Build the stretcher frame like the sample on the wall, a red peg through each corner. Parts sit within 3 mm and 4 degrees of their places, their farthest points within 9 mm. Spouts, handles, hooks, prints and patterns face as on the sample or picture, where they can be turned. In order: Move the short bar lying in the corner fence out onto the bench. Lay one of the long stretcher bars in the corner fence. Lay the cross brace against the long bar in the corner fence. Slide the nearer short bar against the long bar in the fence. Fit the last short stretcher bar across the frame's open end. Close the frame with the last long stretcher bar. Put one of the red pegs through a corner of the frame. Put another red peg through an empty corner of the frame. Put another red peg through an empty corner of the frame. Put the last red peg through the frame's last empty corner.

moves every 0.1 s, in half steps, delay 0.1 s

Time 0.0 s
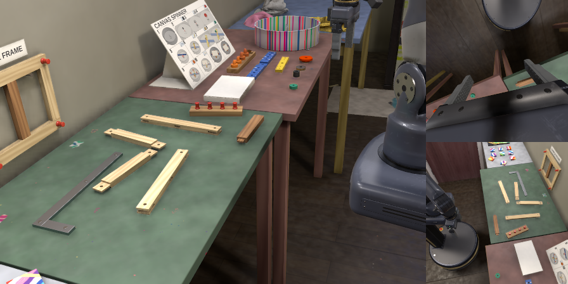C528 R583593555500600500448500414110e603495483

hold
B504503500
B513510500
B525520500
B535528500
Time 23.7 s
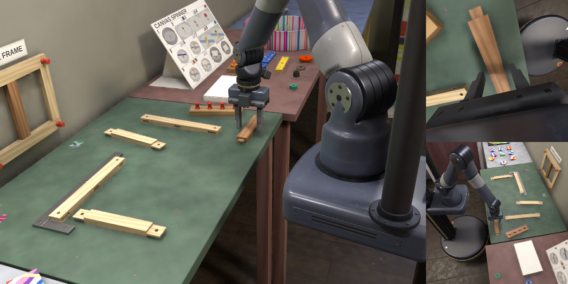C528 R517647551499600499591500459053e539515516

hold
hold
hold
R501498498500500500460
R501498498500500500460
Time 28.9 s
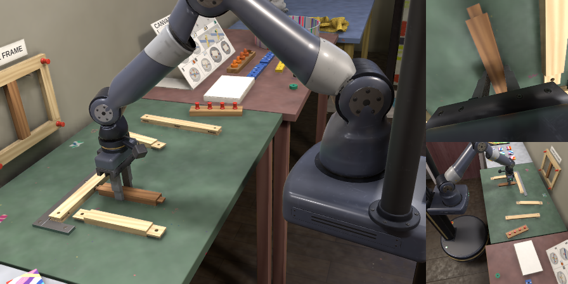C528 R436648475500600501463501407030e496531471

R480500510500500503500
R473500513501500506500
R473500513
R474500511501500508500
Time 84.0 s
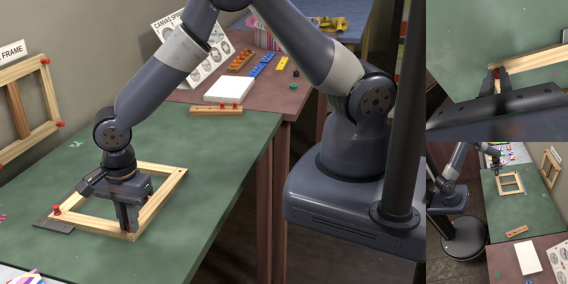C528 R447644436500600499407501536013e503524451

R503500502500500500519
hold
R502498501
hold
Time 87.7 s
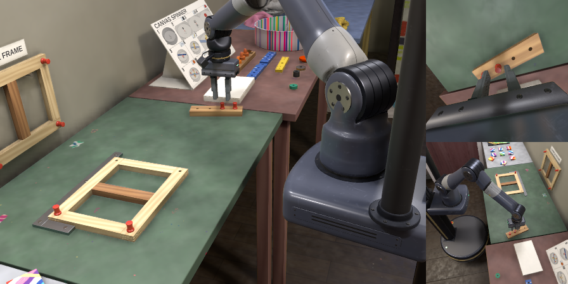C528 R498637587500600499407501536032e533529528

R500534503
R501522498
hold
R501500498
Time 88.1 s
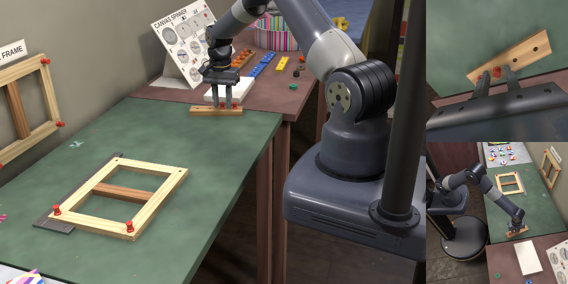C528 R498643588500600500407501536032e532533531

hold
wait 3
R501498496
hold
hold
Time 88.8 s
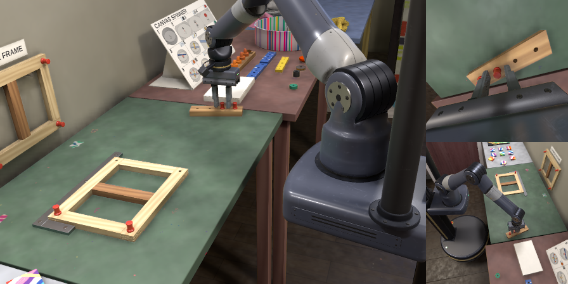C528 R498643588500600500407500536032e532533531

hold
R501500498500500500468
hold
R501498498
hold
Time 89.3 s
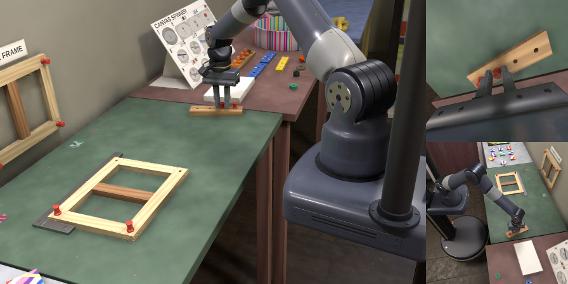C528 R498643588500600500407501536017e532533531

hold
hold
R501492498
R501478498
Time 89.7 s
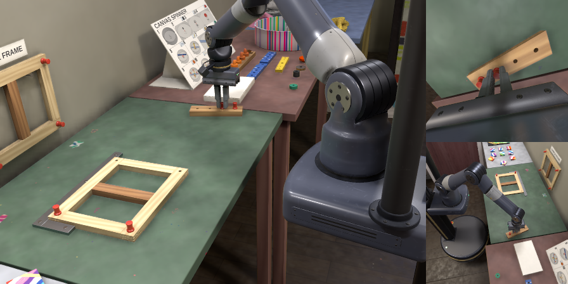C528 R498643587500600500407501536013e532533531

R501466498
R501462498
R493462492
R483460480
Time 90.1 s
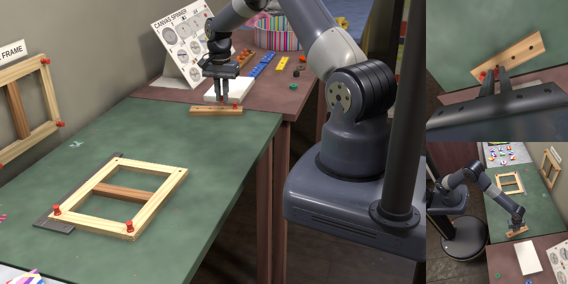C528 R498636587500600500407501536013e533530529

R461468459
R437480434
R420492416
R413496409
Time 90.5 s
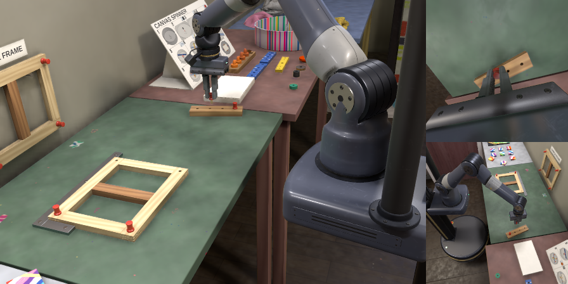C528 R487631576501600500407501536013e530525522

R412500407
R411500409
R409498408
R412498407
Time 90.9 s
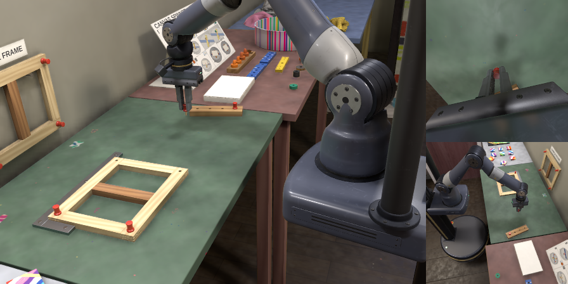C528 R468631556501600500407501536013e521523512

R413498409
R412498410
R412500410
R412500410
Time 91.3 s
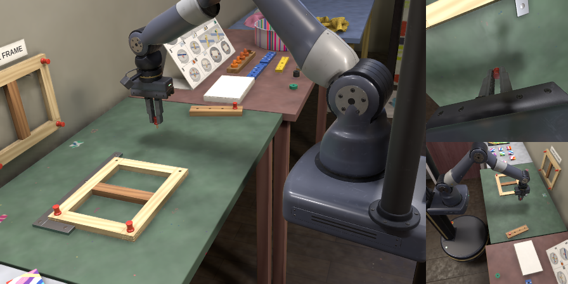C528 R448631535501600500407501536013e511525502

R420498416
R430498426
R445502440
R457502454
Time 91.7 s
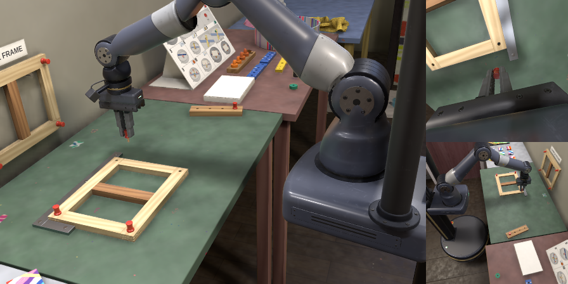C528 R431631518501600500407501536013e501531493

R471508469
R480518480
R490526487
R498524496
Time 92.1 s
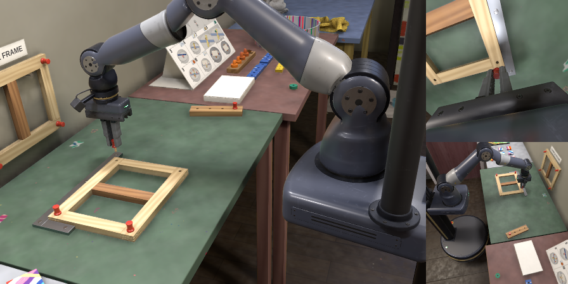C528 R425634511501600500407501536013e497535490

R503518500
hold
hold
hold
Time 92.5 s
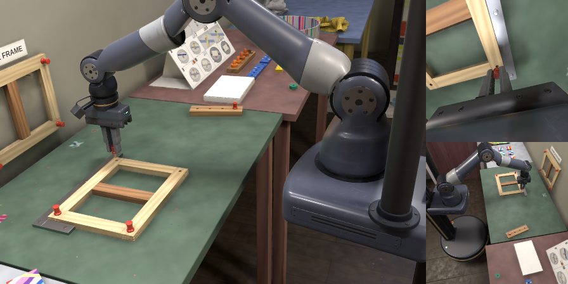C528 R425637511501600500407501536013e495537490

hold
R503498502
hold
R503498502
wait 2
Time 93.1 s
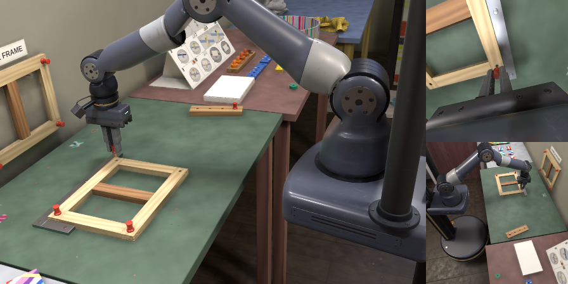C528 R425637511501600500407501536013e495537490

hold
R502506501
R502512501
R503514500
R503514500
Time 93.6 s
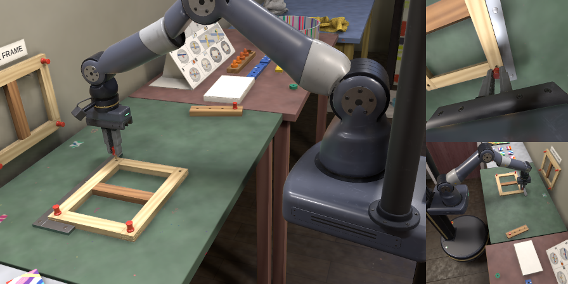C528 R425639511501600500407501536013e495538490

R503518500
R503520500
R504526501
R506528499
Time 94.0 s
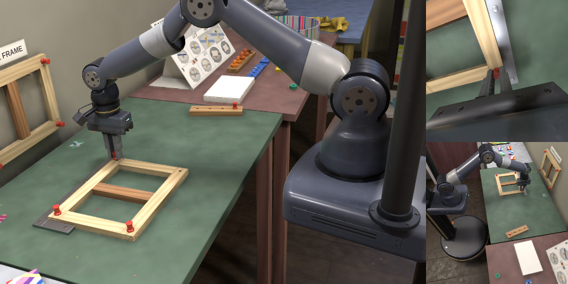C528 R425643511500600500407500536013e494540490

R507526500
R508532499
R508534499
R508532499
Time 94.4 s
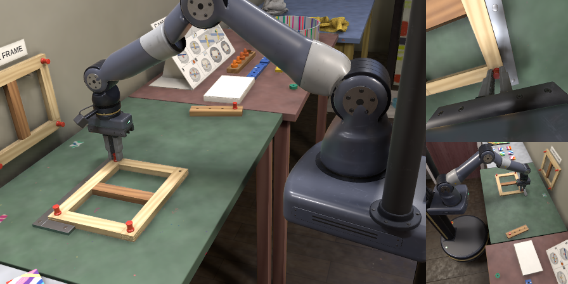C528 R425644511499600500407499536013e493541490

R507524500
R506514499
R504506501
R504502501
R504500501
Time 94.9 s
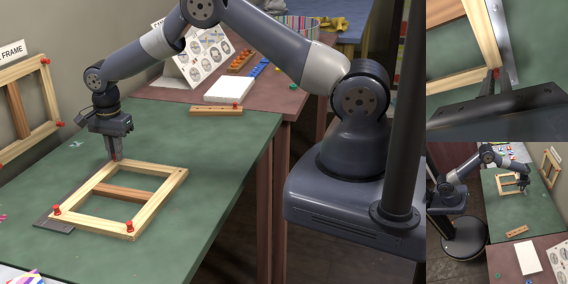C528 R425644511500600500407500536013e494540490

hold
hold
R503500500501500498519
hold
hold
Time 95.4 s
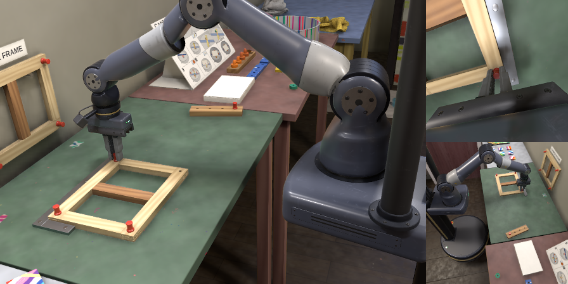C528 R425644511501600500407500536013e493541490

R502498501
hold
hold
R503488500
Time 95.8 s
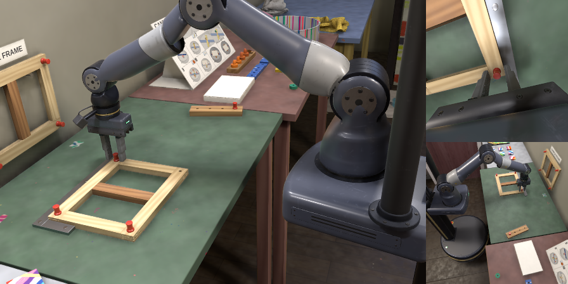C528 R425644511501600500407501536032e493541490

R503472500
R506456505
R513446510
R533452527
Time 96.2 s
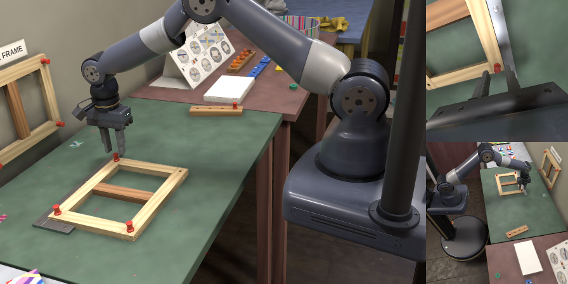C528 R426637512501600500407501536032e495538490

R559472551
R581490569
R591496579
R597498581
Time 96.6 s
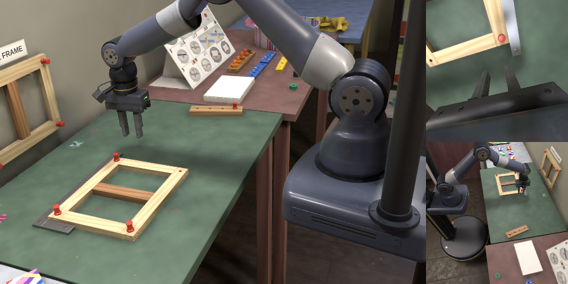C528 R439632524501600500407501536032e503530494

R597498581
R597498581
R595498583
R598498582
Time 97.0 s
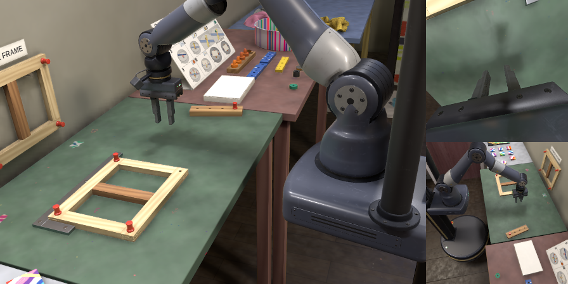C528 R459632542501600500407501536032e513523503

R595498580
R597500581
R595500580
R595498583
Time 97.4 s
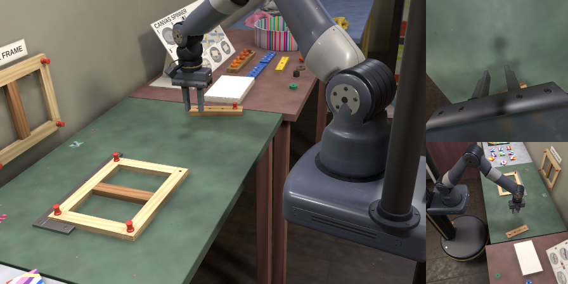C528 R480632561501600500407501536032e524521512

R592498581
R589500575
R578504565
R562510551
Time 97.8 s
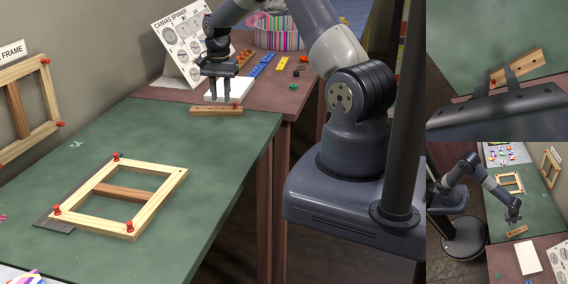C528 R499632578500600500407500536032e534522521

R546514539
R531522525
R519536514
R508538506
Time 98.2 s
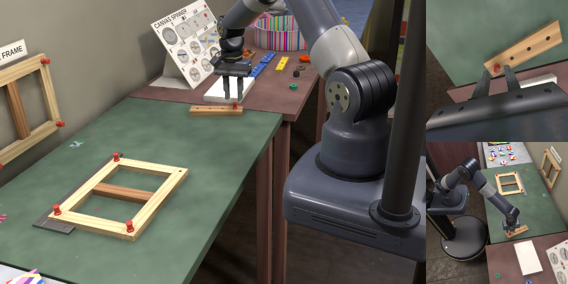C528 R508637586501600500407501536032e538525527

R503532502
R501522498
hold
hold
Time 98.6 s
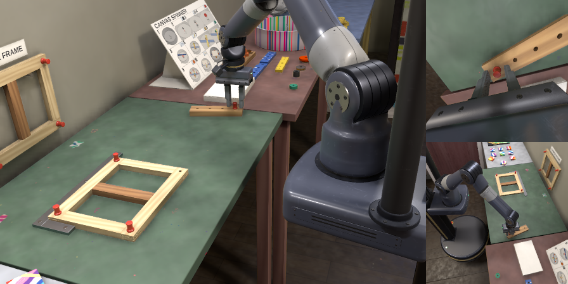C528 R508643587501600500407501536032e537529530

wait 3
R500498497
hold
hold
R501500498
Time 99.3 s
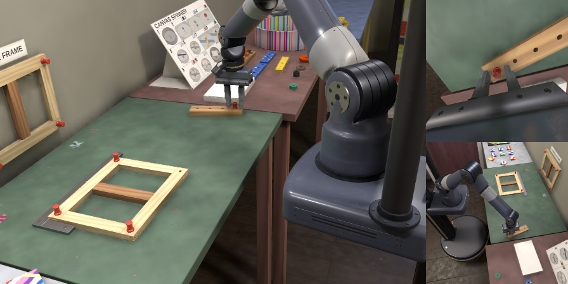C528 R508643586501600500407501536032e537529530

hold
R501500498500500500468
hold
hold
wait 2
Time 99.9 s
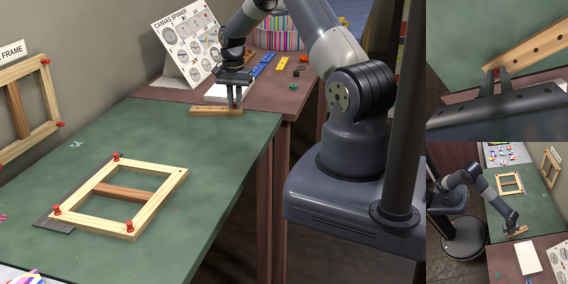C528 R508643586501600500407501536014e537529530

hold
R501496498
R501484498
R501472498
R501464498
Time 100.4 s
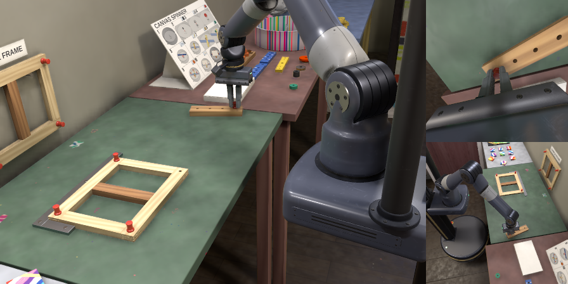C528 R508642586501600500407501536013e537528530

R500462497
R495462486
R488462469
R475474437
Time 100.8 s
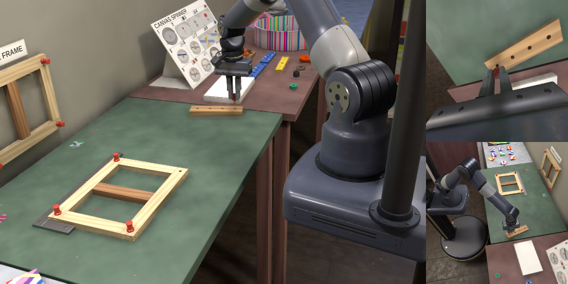C528 R508634585501600500407501536013e538524526

R461486409
R452494393
R452498387
R451500384
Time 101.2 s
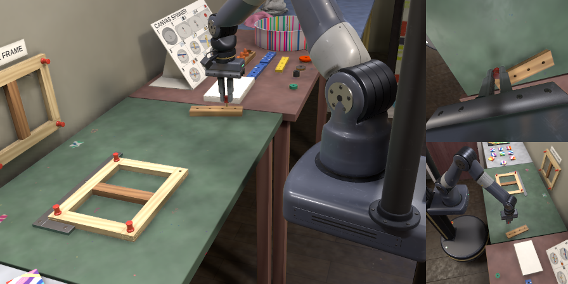C528 R500631567501600501407501536013e536516516

R453498386
R451498384
R450498386
R450500386
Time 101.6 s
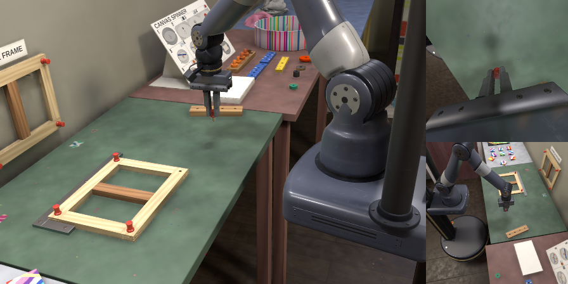C528 R490631542501600501407501536013e531511503

R450500386
R450500386
R454498391
R460498403
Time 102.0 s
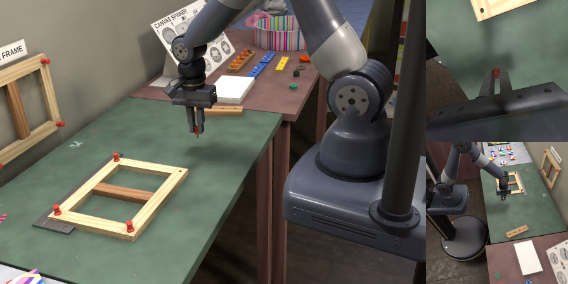C528 R479631517501600501407501536013e526508490

R466502418
R472504437
R479506455
R487514470
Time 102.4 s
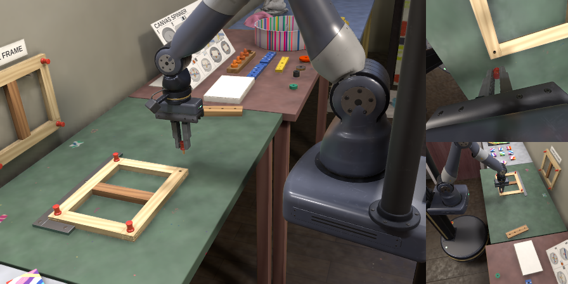C528 R472631498501600501407501536013e523508482

R493522482499498502500
R497524490
R500522497
R503514500
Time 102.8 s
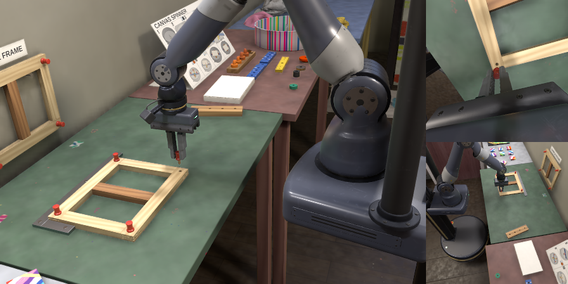C528 R469636494501600500407501536013e519510480

hold
hold
hold
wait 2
R502500504
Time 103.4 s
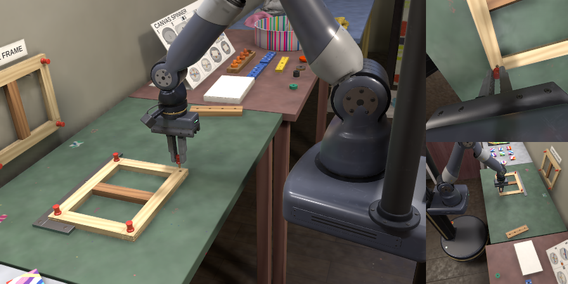C528 R469638493501600500407501536013e518511481

hold
R502498501
hold
hold
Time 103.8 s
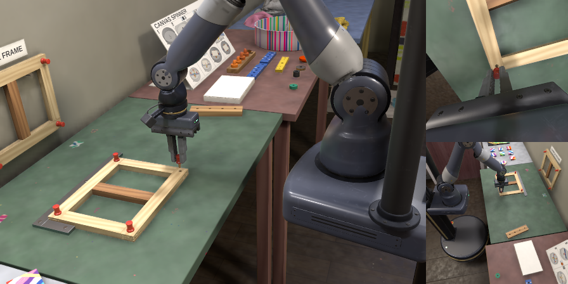C528 R469638494501600500407501536013e518511481

R503508500500502500500
R503516500
R503518500
R503518500
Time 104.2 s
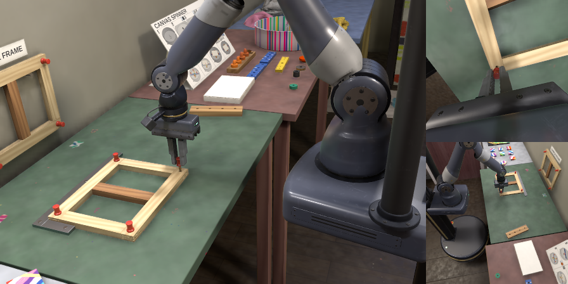C528 R469640494501600500407501536013e516512481

R502522501
R503526500
R503528500
R504526501
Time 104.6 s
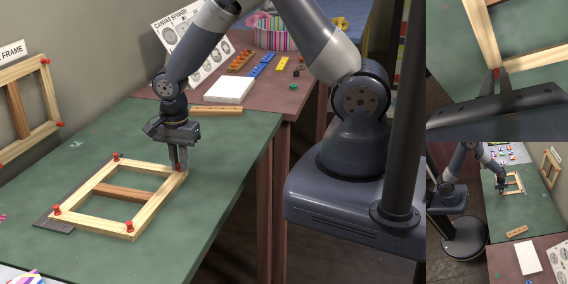C528 R469644494500600500407500536013e514514482

R506526499501500498500
R506524499
R504518501
R503510500
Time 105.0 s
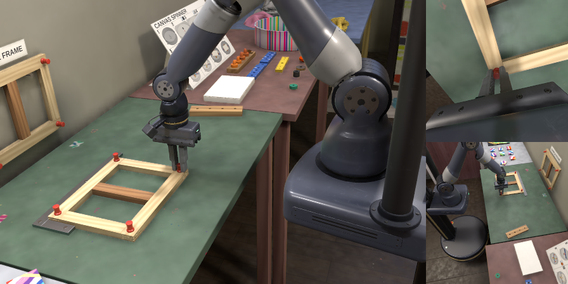C528 R469644494500600501407500536013e513515482

R503506500
R503502500
hold
hold
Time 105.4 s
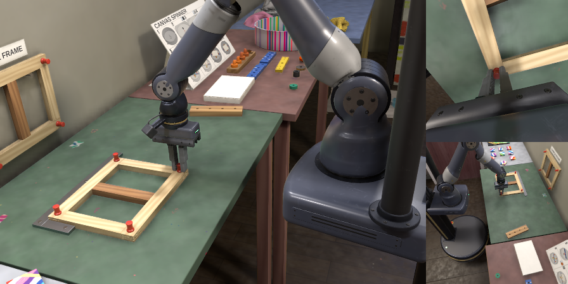C528 R469644494501600501407500536013e513515482

R503500500500500500519
hold
R502500501
R502500501
hold
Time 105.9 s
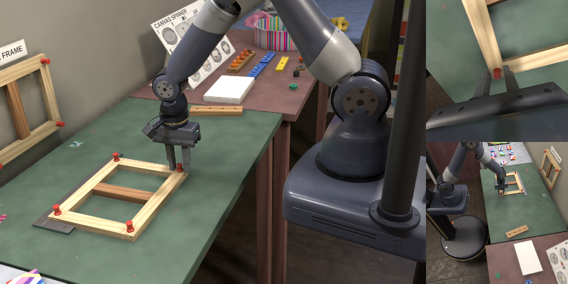C528 R469644494501600501407500536032e513515482

hold
R502488501
R502472501
R502448501
R503426500
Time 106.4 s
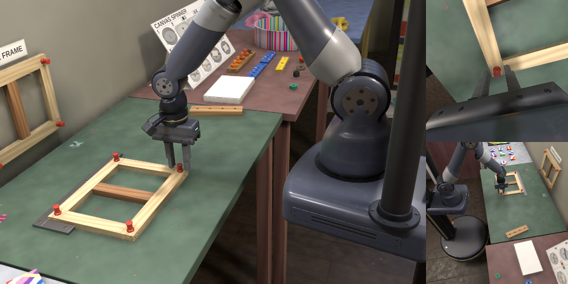C528 R469641494501600501407500536032e515513481

R503418500
R503424500
R502440501
R500458500
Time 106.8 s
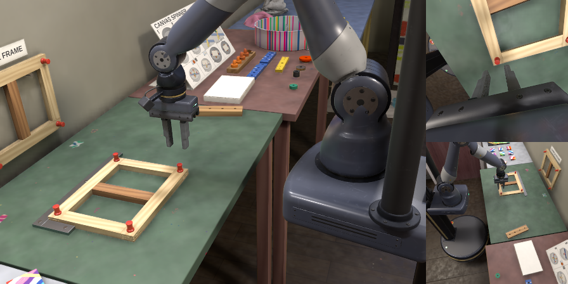C528 R470625494501600501407500536032e526506478

R500478500
R502490501
hold
hold
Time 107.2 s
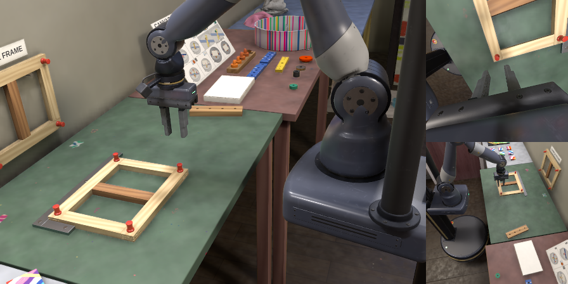C528 R470619494501600501407500536032e529504477

hold
hold
hold
hold
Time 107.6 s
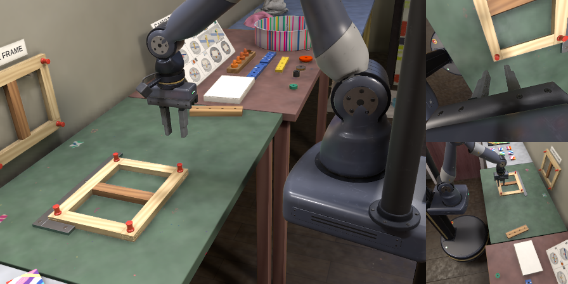C528 R470619494501600501407500536032e529504477

hold
hold
hold
hold
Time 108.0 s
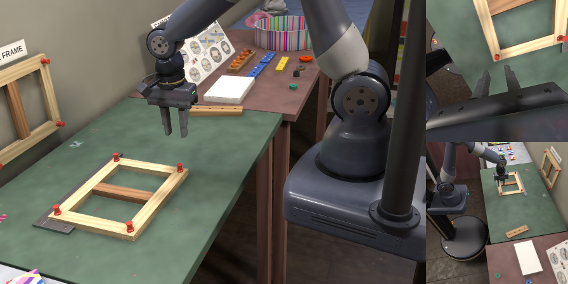C528 R470619494501600501407500536032e529504477

done
